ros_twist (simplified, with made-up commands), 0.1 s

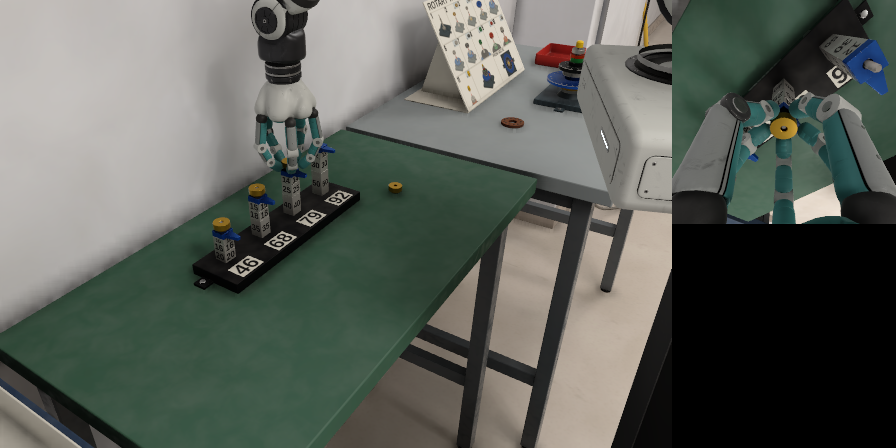R 604 -194 126, 0 0 -100, -88 48 0, 28, tips 0 -21 147, 21 -7 147, 14 19 147, -13 18 147, -21 -7 147. Base. Camera 295 741 599, 20 -83 -53, -97 -22 -2

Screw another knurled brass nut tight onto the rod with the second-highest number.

twist: {linear: {x: 0.000, y: 0.003, z: 0.003}, angular: {x: 0.00, y: -0.01, z: -0.04}}
gripper: {position: 0.020}
thumb: {thumb_x: 0.000, thumb_y: 0.000, thumb_z: 0.000}
index: {index_x: -0.021, index_y: 0.006, index_z: 0.001}
middle: {middle_x: -0.013, middle_y: -0.019, middle_z: 0.001}
ring: {ring_x: 0.000, ring_y: 0.000, ring_z: 0.000}
little: {little_x: 0.023, little_y: -0.001, little_z: 0.002}
cmd_vel: {linear: {x: 0.000, y: 0.000}, angular: {z: 0.00}}
